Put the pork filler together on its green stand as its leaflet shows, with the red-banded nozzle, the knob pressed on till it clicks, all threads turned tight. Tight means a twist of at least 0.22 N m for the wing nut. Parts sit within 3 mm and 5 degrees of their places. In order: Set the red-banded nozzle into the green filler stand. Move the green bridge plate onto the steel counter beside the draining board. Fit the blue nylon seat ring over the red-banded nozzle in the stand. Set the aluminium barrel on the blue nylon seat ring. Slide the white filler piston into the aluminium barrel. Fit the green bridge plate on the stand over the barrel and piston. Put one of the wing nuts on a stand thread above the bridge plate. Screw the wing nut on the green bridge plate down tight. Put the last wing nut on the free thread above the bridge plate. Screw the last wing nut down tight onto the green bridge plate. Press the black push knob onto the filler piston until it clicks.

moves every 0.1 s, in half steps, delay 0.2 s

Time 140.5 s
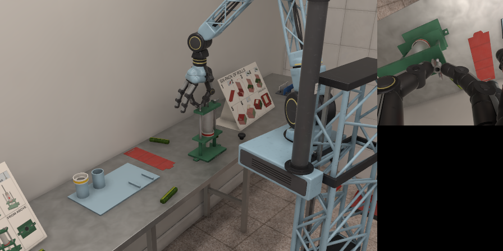C525 R510670674500600500411500454010t500478675i530595676m500511678r470595676e585525626

R500510500
R500512500
R500510500
R500500500
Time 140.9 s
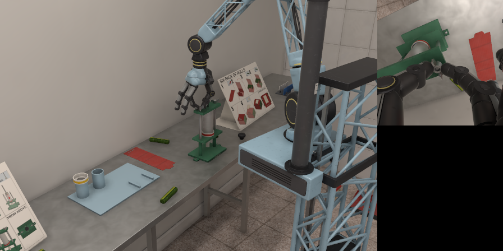C525 R510672674500600500411500454010t500478675i530595676m500511678r470595676e584525627

hold
hold
hold
hold
hold
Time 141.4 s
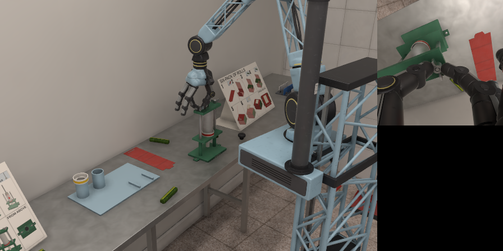C525 R510673674500600500411500454010t500478675i530595676m500511678r470595676e584526628

R498500502m500491497
Rt500503499m500496498
Rt500499500m500500499
Rm500501500
R500500502t500499500
R505500505m500501500
R511500506498504500500t500499500m500502500
R514500503498524500500t500495500i500504498m500506500r500504498
R515500497500546500500t500491500i500515492m500513499r500515492
R510500490500558500500t500489500i500517491m500516499r500517491
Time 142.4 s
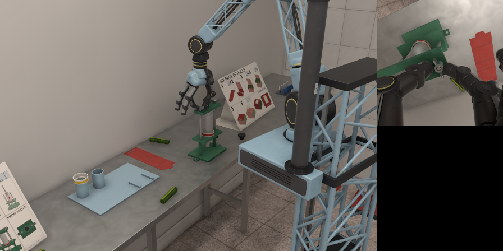C525 R511673674500600500411500455016t500476676i530595676m500515678r470595676e584526628

R505500487500556500500t500493500i500516490m500514499r500520487
R502502492498534500500i500515489m500505500r500516489
Rt500500501i500512490m500499500r500511491
R502500500500500500500t500502500i500509493r500507495
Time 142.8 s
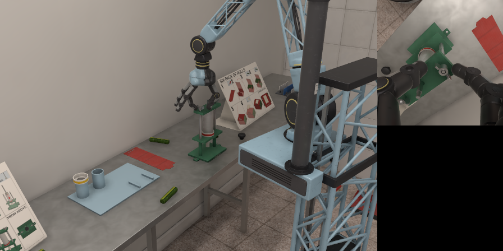C525 R513673673500600500400500490042t500466676i530611667m500531678r470612667e583524624

hold
R500498502t500502500m500499501
R500498522500502500500
R506500540
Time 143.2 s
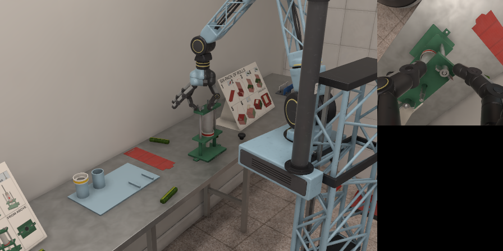C525 R513673672500600500400500496041t500467676i530624657m500531677r470624657e583524623

R523502539500502500500m500499500
R541500529
R551500502500502500500m500497499
R545500476500504500500m500496499
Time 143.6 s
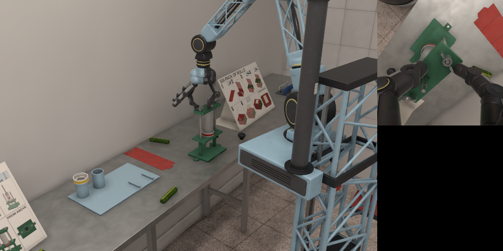C525 R515673678500600500400500497041t500468676i530624657m500532679r470624657e583525626

R525500456m500495499
R500500447500502498500m500494499
R472502454500502498500
R455504471
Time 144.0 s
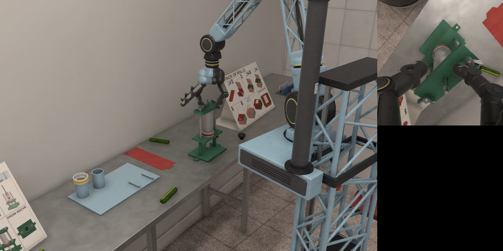C525 R524673676499600500400499499037t500468676i530624657m500529678r470624657e587522621

R450504494498500500500m500505501
R455504524m500509502
R477502546498502500500m500510502
R504500552m500508502
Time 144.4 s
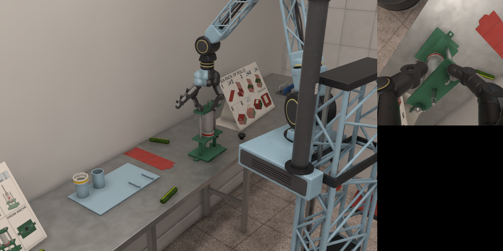C525 R516672670500600500400500501031t500468676i530624657m500522676r470624657e584523620

R529500538500502500500m500505501
R546500517502502500500
R547500491502502500500m500498500
R537500469500504500500m500495500
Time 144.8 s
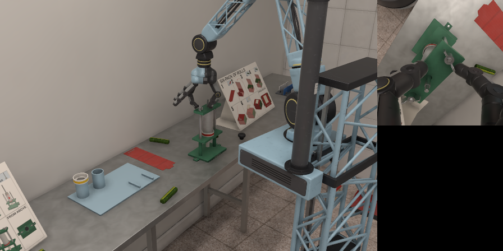C525 R516673679500600499400500502044t500468676i530624657m500535679r470624657e583525626

R514500452m500493499
R489502443m500492499
R462502456500500498500
R449502480m500501500
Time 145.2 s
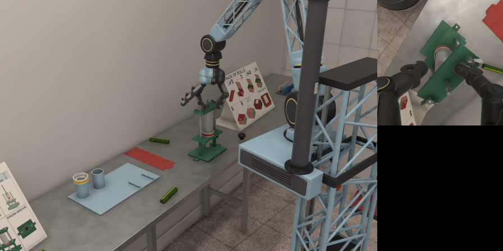C525 R524673675499600500400499505039t500468676i530624657m500530678r470624657e587522620

R451504511498500498500m500506501
R462504535m500508502
R488500549500502500500m500508502
R515500548m500506501
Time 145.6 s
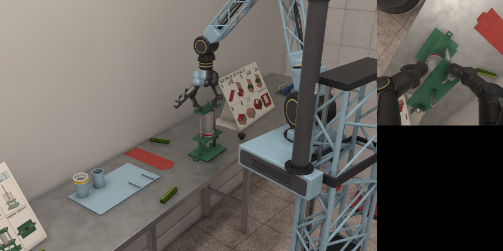C525 R515673670500600500400500506033t500468676i530624657m500524677r470624657e583523620

R539500530502504502500
R549500508
R543498480500504500500m500497500
R529500459m500494499
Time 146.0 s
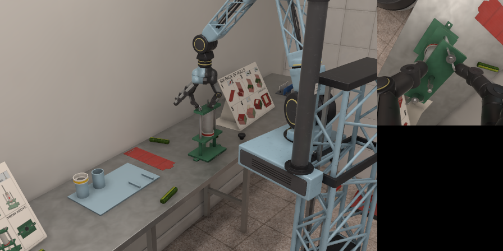C525 R517673679500600500400500508044t500468676i530624657m500535679r470624657e583524625

R503500452500502498500m500493499
R478502445m500494499
R456502467498500498500
R449504490e480512527
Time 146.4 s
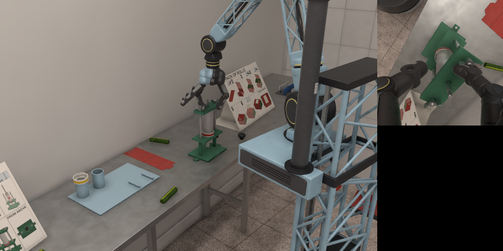C525 R523672673499600500401499511038t500468676i530624657m500530678r470624657e586522618

R455504522498500500500m500506502
R471502543500502500500m500508502
R500500549m500508502
R524500544500502500500m500506501
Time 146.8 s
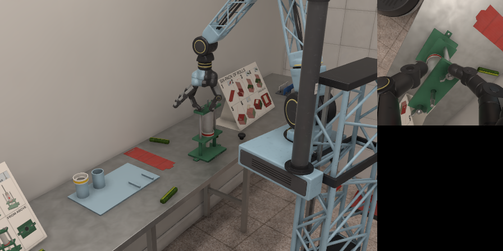C525 R515673671500600500401500511033t500468676i530624657m500524677r470624657e583523621

R543500521
R547500497500504500500m500499500
R539500469m500496500
R522500453m500494499
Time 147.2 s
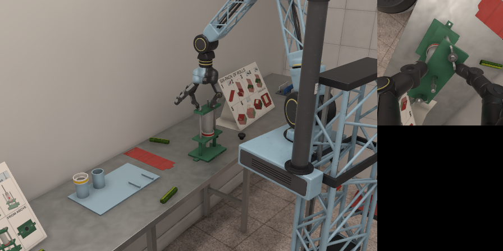C525 R517673678500600499401500513043t500468676i530624657m500534679r470624657e584524624

R494502448500502500500m500493499
R467502453m500496499
R451502478498500498500m500498500
R448502504498500498500
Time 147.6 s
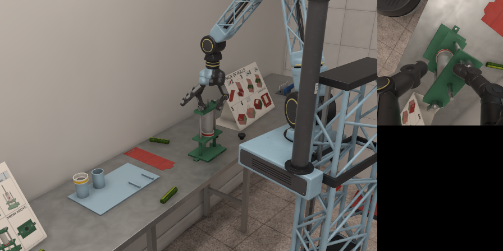C525 R523673671499600500401499516039t500468676i530624657m500530678r470624657e586522618

R463502531m500506502
R483502544500502500500m500508502
R496502532m500508502
R499500516m500505501
